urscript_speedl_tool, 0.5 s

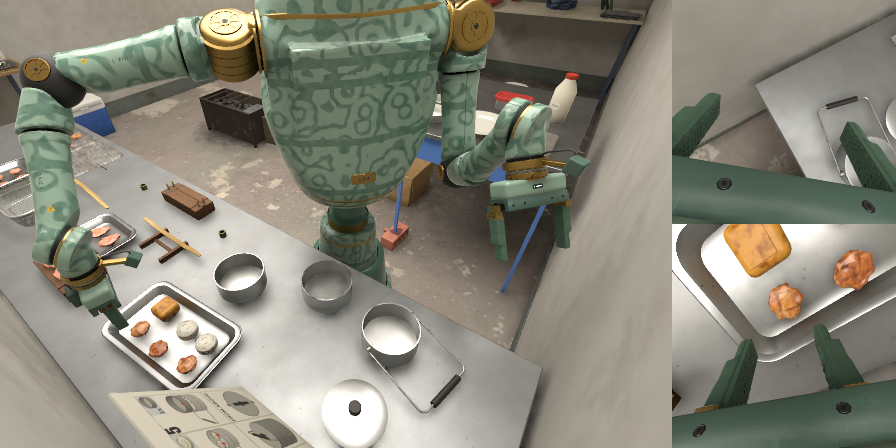R -483 619 429, 0 100 1, 62 0 -78, 52. L 331 429 422, 14 82 -55, -97 1 -23, 110. Base. Camera 699, -2 66 75, 100 2 0

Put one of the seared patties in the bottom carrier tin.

speedl(in_tool([0.034, 0.010, 0.082, 0.00, 0.00, 0.00]), a=5) # right
rq_move(134) # right
speedl(in_tool([0.000, 0.000, 0.000, 0.00, 0.00, 0.00]), a=5) # left
rq_move(0) # left
set_base([0.000, 0.000, 0.000])
